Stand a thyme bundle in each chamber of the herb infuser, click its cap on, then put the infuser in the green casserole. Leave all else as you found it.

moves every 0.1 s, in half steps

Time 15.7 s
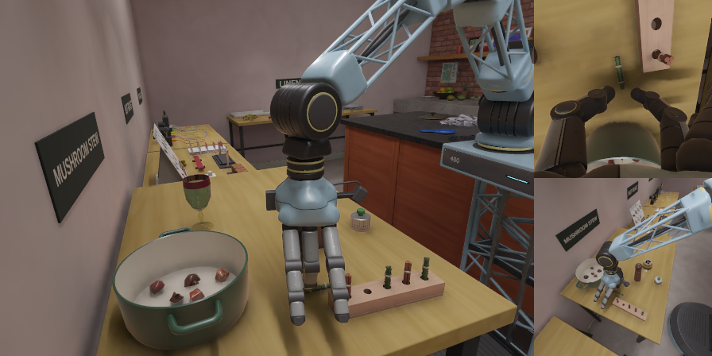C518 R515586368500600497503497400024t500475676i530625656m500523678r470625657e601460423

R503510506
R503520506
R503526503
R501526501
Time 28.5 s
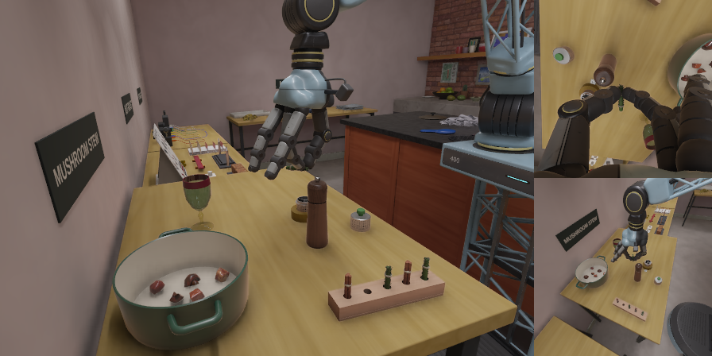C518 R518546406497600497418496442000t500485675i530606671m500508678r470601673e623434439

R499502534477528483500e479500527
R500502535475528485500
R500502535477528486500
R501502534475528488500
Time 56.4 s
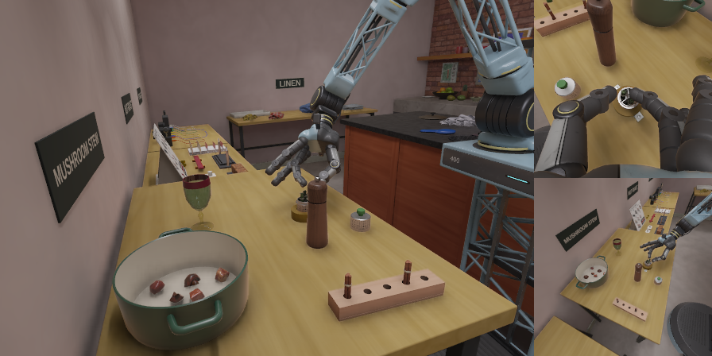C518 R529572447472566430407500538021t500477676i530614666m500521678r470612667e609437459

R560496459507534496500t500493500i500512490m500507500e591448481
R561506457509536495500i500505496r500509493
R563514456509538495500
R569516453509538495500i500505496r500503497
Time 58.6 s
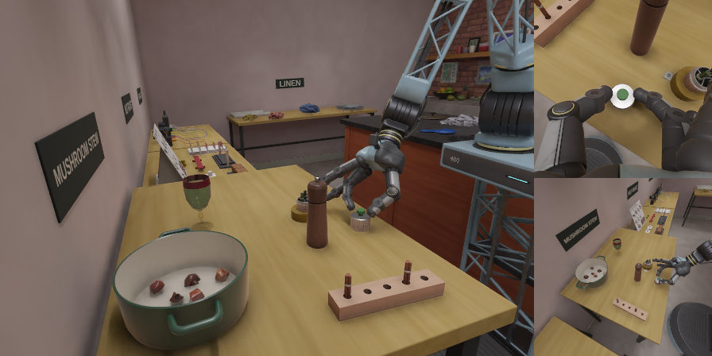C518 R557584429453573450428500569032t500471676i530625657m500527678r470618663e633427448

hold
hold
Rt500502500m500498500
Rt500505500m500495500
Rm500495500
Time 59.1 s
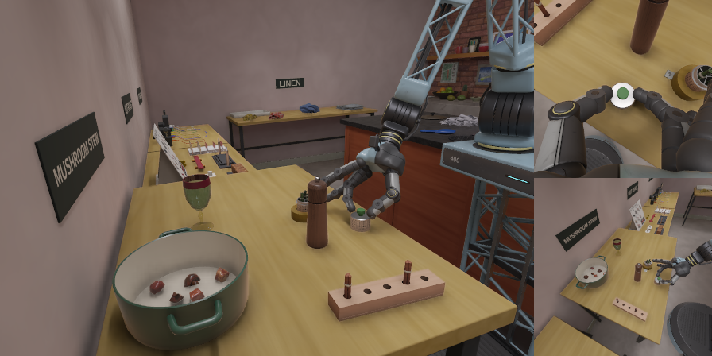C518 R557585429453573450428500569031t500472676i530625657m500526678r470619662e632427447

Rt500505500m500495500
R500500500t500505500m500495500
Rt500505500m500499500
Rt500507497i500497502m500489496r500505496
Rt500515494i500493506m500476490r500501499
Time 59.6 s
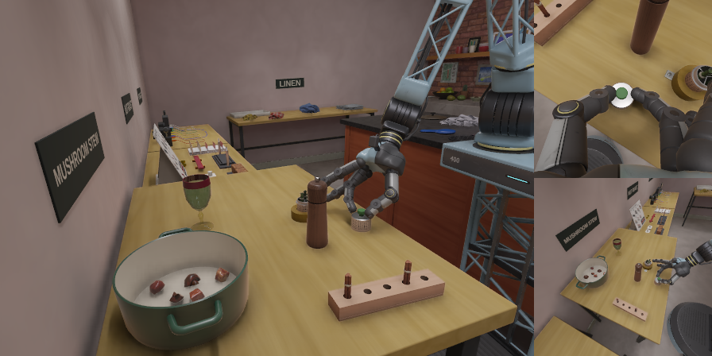C518 R557585429453573450428500569023t500477676i530624657m500523679r470619662e632427447

Rt500521490i500493506m500465483r500497503
R500492500i500492506r500493506
R499482501t500520491i500492506m500468485r500492506
R491464505t500514494i500492506m500476490r500492506
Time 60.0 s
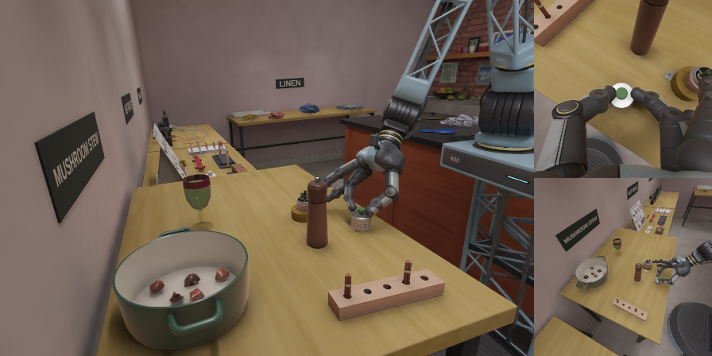C518 R557584429453573450428500569023t500477676i530616664m500523679r470615665e634426449

R480450510500498500500t500509496i500492505m500483493r500494504
R458440519500496500500t500511496i500492505m500481493
R438440527500494500500t500513495i500492505m500478491
R425444534500494500500t500515494i500492505m500475489r500499500
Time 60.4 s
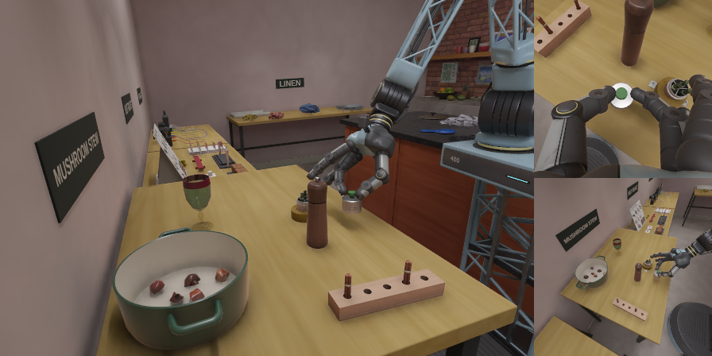C518 R549572432454573449426500567023t500477676i530606671m500522679r470607671e639422458

R421450538500494500500t500518493i500492504m500472487r500498501e490502512
R418454537500494500500t500520492i500493503m500469486r500497502e477508502
R418460535500494500500t500522491i500495502m500466484r500495502
R425474534501496501500i500497502r500497502
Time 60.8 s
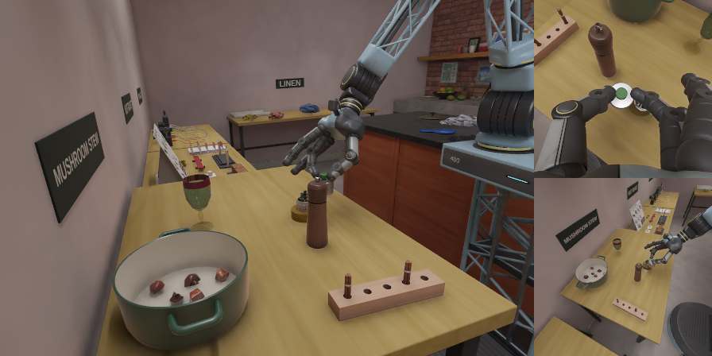C518 R533562439457573447423501564023t500477676i530597675m500522679r470604673e635423460

R438488530i500498501r500498501
R460504518500498500500r500497501
R478512509r500499500
R493512504r500498501
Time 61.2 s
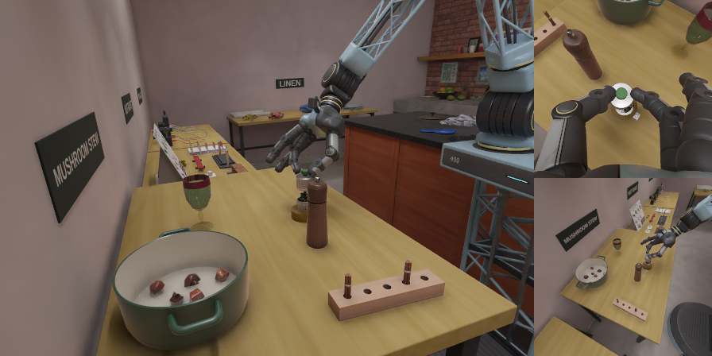C518 R523562444458573447422501562023t500477676i530595676m500522679r470600674e628426458

R500504500r500496501
hold
hold
R501500504r500498501
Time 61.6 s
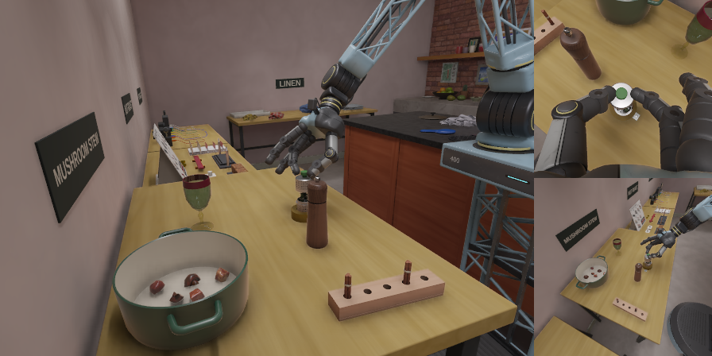C518 R523563444458573447422500563023t500477676i530595676m500522679r470596675e627427458

R501502510
R502508517501500501500
R503518521
R502528514501500501500
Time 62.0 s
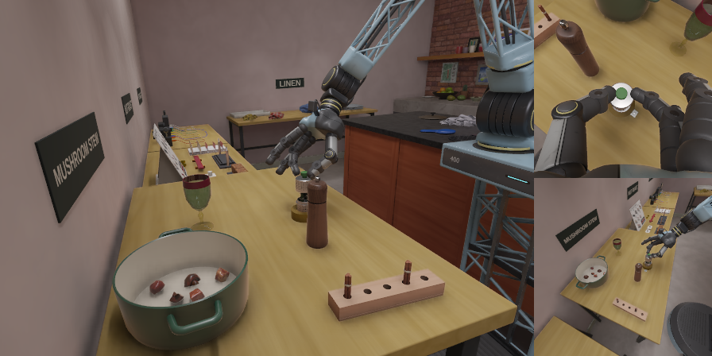C518 R523565447457573447422499562023t500477676i530595676m500522679r470594676e626427458

R500532506
R500528500501500501500
R500522500
R501516501t500517493i500499501m500473488r500499500
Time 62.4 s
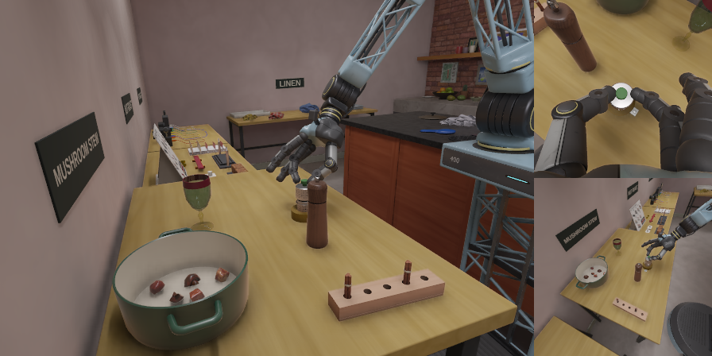C518 R524570447457573447422499562023t500477676i530595676m500522679r470594676e622430457

R500514500t500511496i500497501m500482493r500497501
R500514500t500510497i500498501m500483494r500499501
R500512500
Ri500501499r500501500
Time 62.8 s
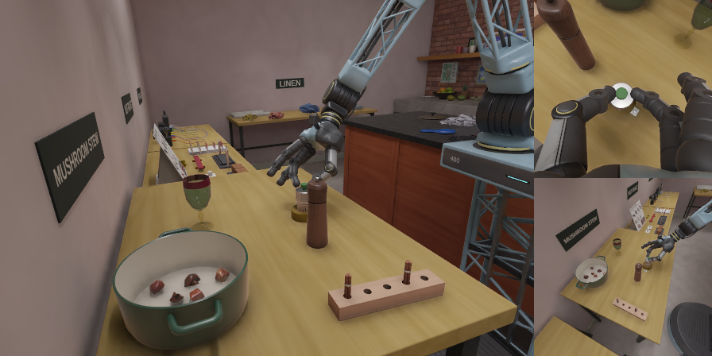C518 R523573447456573447422498562023t500477676i530593677m500522679r470593677e619431456

Rt500512496i500502499m500480492r500501499
Rt500514494m500477490
Rt500517494m500473489
Rt500519493m500470487
R500506500t500522491m500466484
R500514500e489508488
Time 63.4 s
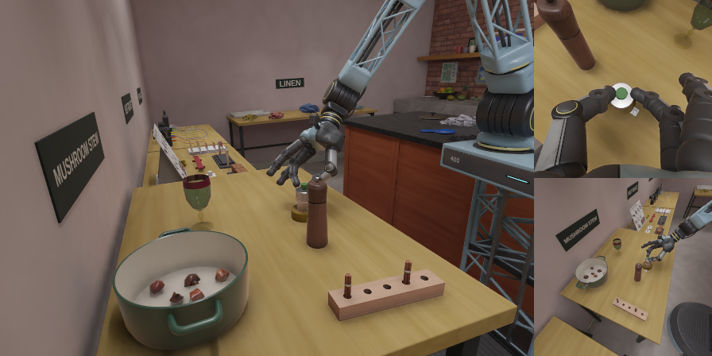C518 R523573447456573447422498563023t500477676i530594676m500522679r470594676e619431456

R500522500
R501528499
R500532500
R500534500
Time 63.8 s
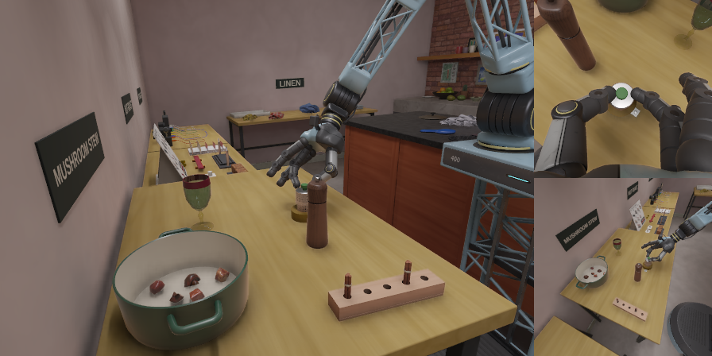C518 R524574447456572446422499563023t500477675i530594676m500523679r470594676e618432455

hold
hold
R500530500
R500518500
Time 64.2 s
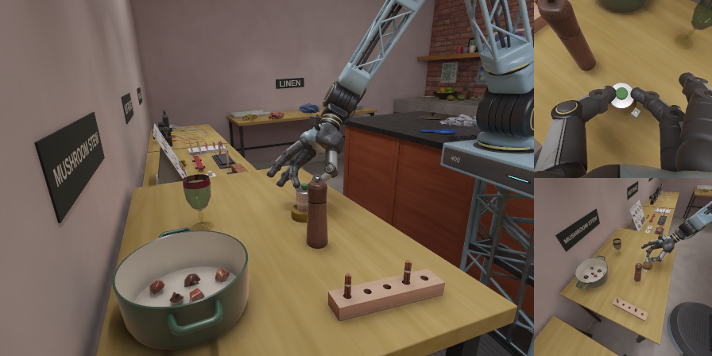C518 R524574447456571446422499563023t500477675i530594676m500523679r470594676e617432456

R500504500
R500492500
R500480500
R500468500
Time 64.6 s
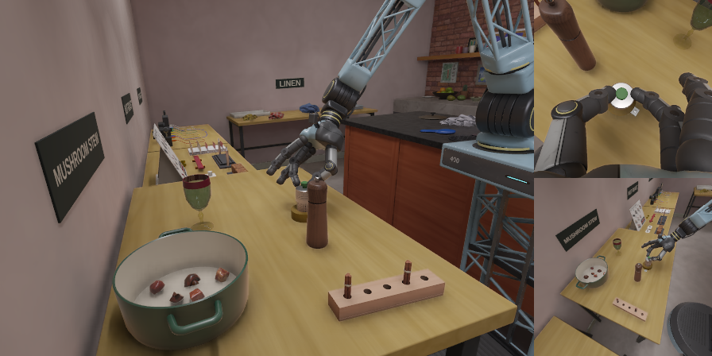C518 R524571447457573447422499563022t500477675i530594676m500523679r470594676e620431456

R500464500t500519492m500469485
R500472500t500514495i500498501m500477490r500498501
R500478500t500511497m500481493
R500486500t500513495i500499500m500478491r500499501
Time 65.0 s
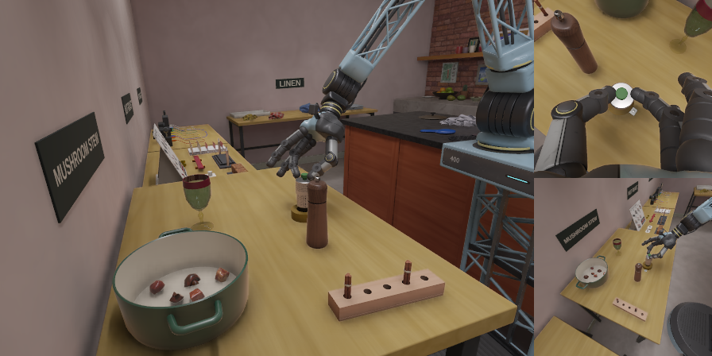C518 R524566447456573448422498563023t500477676i530593677m500522679r470593677e625428458

R500490500t500515494m500475489r500501500
Rt500517493i500501499m500472487
R500498500t500519492m500469485
Rt500521491m500466483
Ri500501500
R500498500
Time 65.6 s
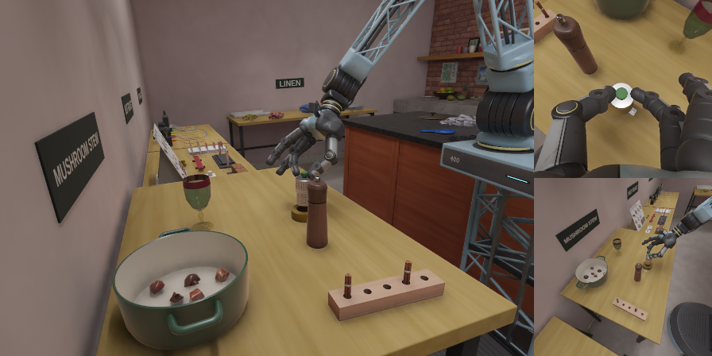C518 R523565447457573448422498563022t500477676i530594676m500522679r470594677e626427459

R499490496
R495478488
R483466470500498500500
R471462448500496500500
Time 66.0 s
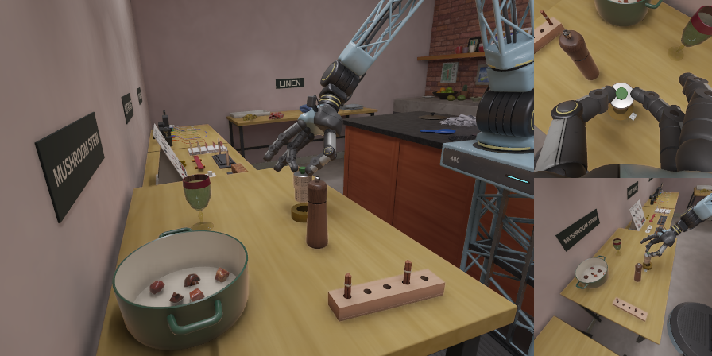C518 R521560443457573447421499562022t500477676i530595676m500522679r470594677e628426459

R458464425500496500500e504504472
R452468409500494500500e496512463
R446472400500494500500e488518460
R445476401499494501500e480520461
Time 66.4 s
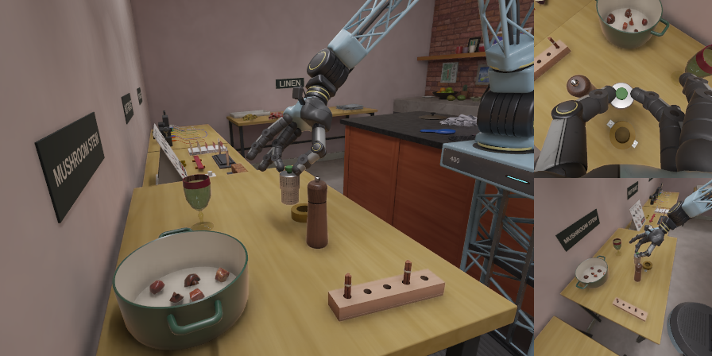C518 R512555427460574446419499559022t500477676i530595676m500522679r470594677e628428452

R445476401499494501500e479522459
R446478400499492501500e475526458
R446480400500492503500
R446478403500492503500
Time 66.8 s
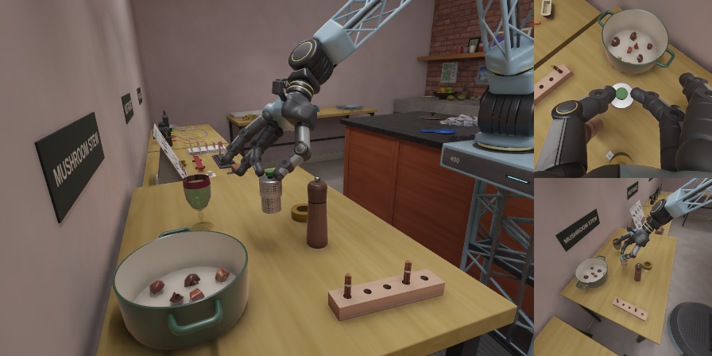C518 R500550404463574443416499554022t500477676i530595676m500522679r470594677e623433443

R446478403499492501500
R445478401499492501500
R443480400499494501500e468542450
R446484400499494501500
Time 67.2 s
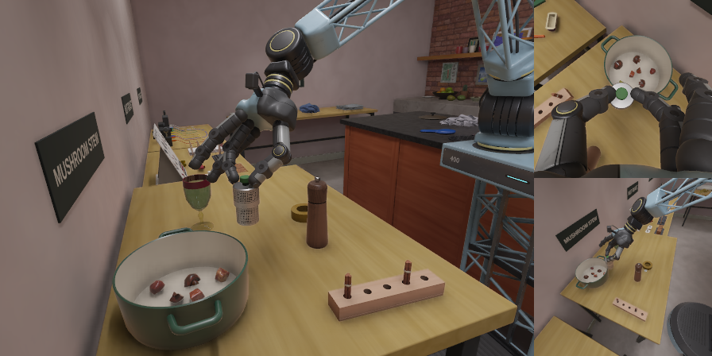C518 R490546386466574442413499550022t500477676i530595676m500522679r470594677e616441434

R446492400499494501500
R446502403499494501500
R453520416
R463534436500498503500
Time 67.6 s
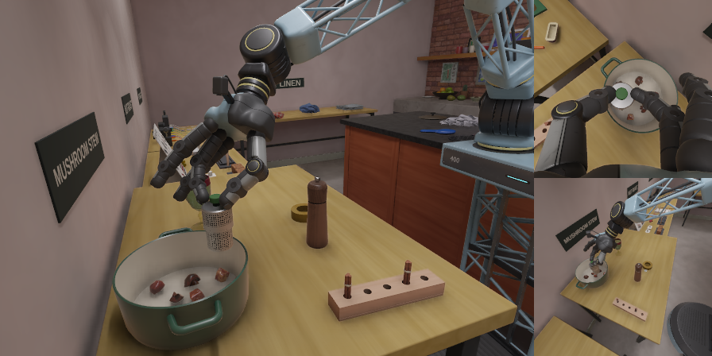C518 R478548364469574440411499546022t500477676i530595676m500522679r470594677e607453425

R478536464e476538476
R491528487497498503500e486522488
R499516499e493508498
hold
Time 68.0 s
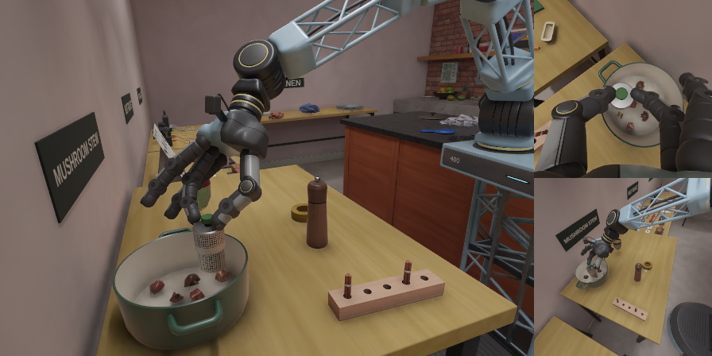C518 R476553361469573439410498544022t500477676i530595676m500522679r470594677e604458421

hold
hold
hold
R500504503
R499512501
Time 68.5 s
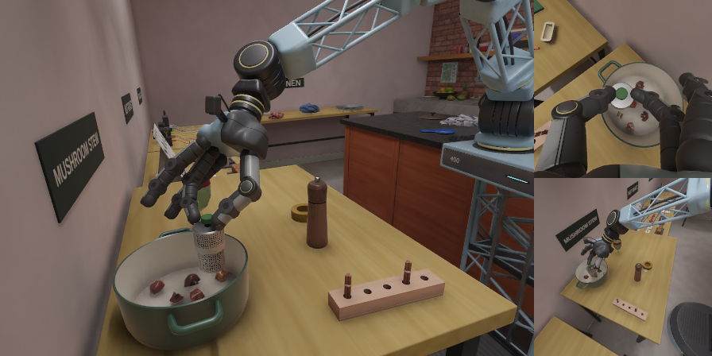C518 R476553361468573439411498545022t500477676i530595676m500522679r470594677e604458422

R496526501
R494538503
R494550503
R496556501
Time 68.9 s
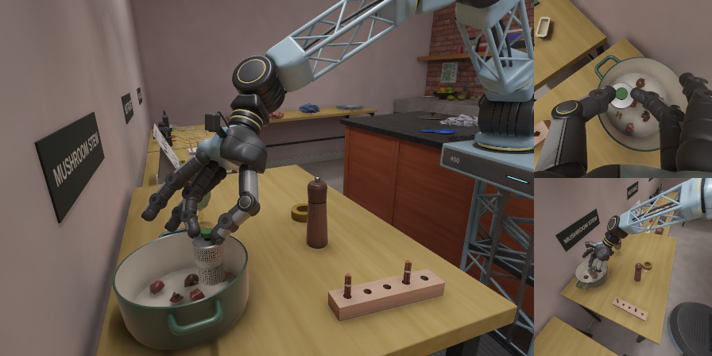C518 R475559361468573439411498545022t500477676i530595676m500522679r470594677e601461421

R497556500
R499548501e486520491
R501534501
R503526500
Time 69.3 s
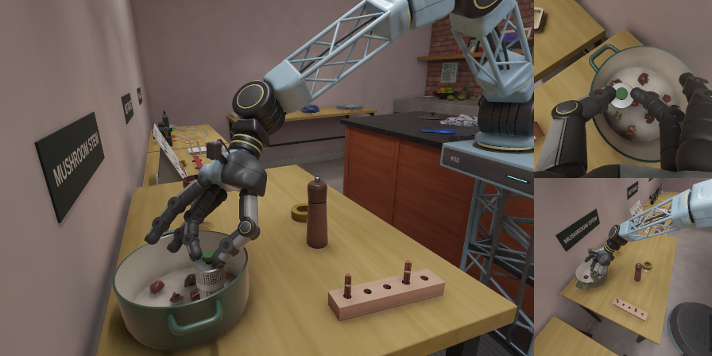C518 R475570361468573439411499545022t500477676i530595676m500522679r470594677e598465420

R501520501
R500514503
R500506500
hold
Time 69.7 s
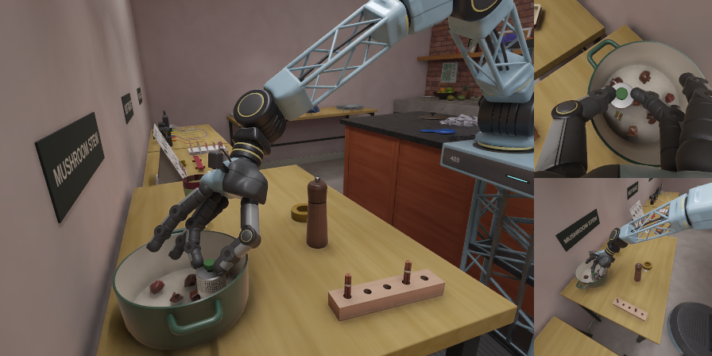C518 R475574361468573439411498545022t500477676i530595676m500523679r470594677e596466420

hold
Rt500519492i500503499m500469485r500503498
Rt500509496i500514493m500482492r500515492
Rt500498499i500517491m500498498r500522487
Rt500494500i500521487m500504499r500526483
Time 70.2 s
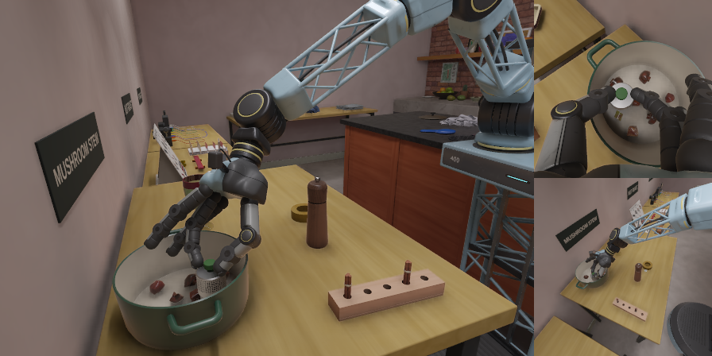C518 R475574361468573439411499545023t500476675i530606671m500522678r470606670e596467420

R501502499t500494501i500516489m500505500r500518487
Rt500494501i500512490m500506500r500510492
Rt500495501i500507494m500502500
Rt500496501i500504496
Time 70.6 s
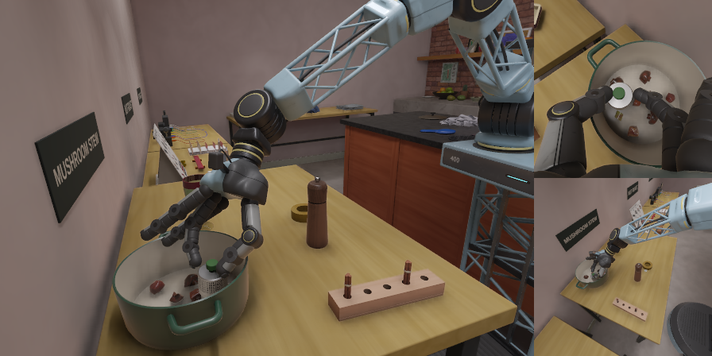C518 R475574361468573439411498545033t500471675i530621661m500527678r470624658e597467420

R500496500i500505496
R500486500
R500466500
R500442503t500501500i500501499
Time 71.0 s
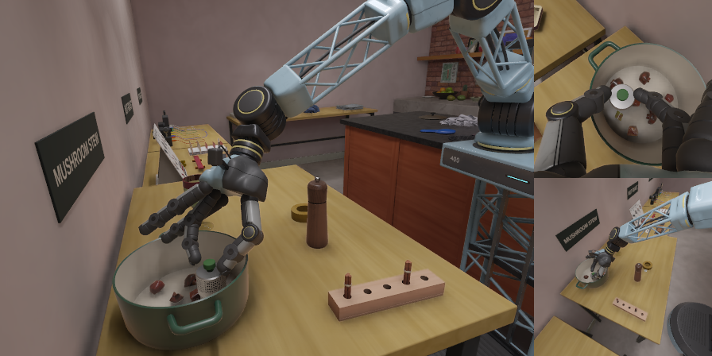C518 R475571361468573439411499545035t500469676i530625657m500527678r470624657e597465420

R507424513t500497500m500504501
R514412528t500494500m500508501e535454514
R519414542t500490499m500511500
R523428546t500490500m500510500
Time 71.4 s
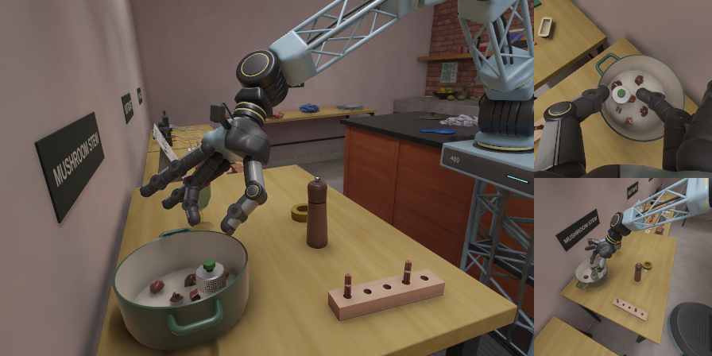C518 R477554366468573439411498545046t500464676i530625657m500534678r470624657e604456424

R519450542
R513468529t500496500
R508484514501500499500m500502500
hold
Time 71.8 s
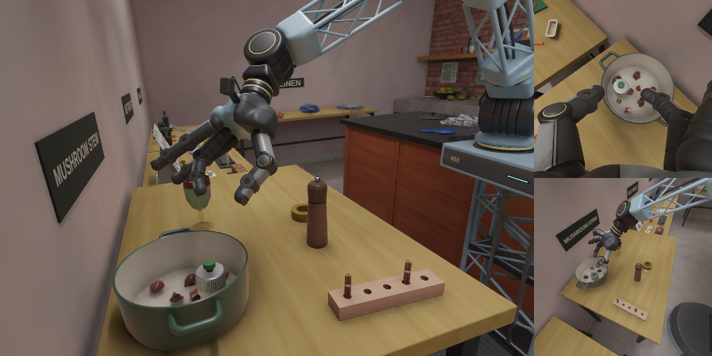C518 R480547372468573439411498545059t500458676i530625657m500540678r470624657e608450428

hold
hold
hold
hold
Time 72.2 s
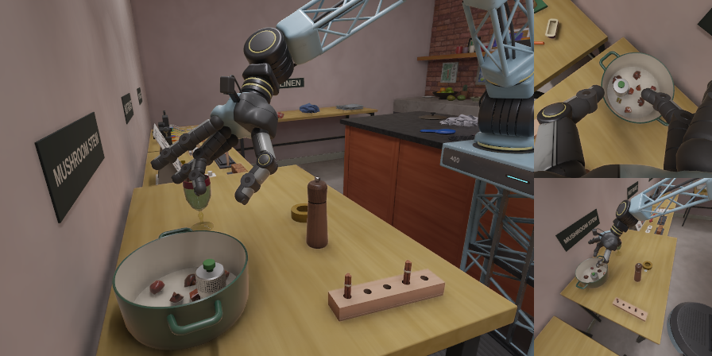C518 R481547372468573440411498545060t500457676i530625657m500540678r470624657e608450428

hold
hold
hold
hold
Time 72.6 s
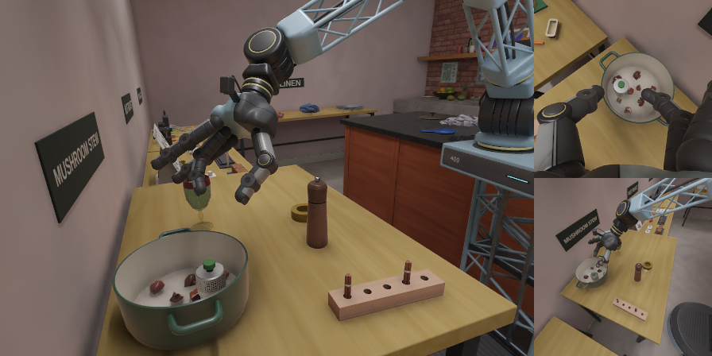C518 R481547372468573440411498545060t500457676i530625657m500540678r470624657e608450428

done
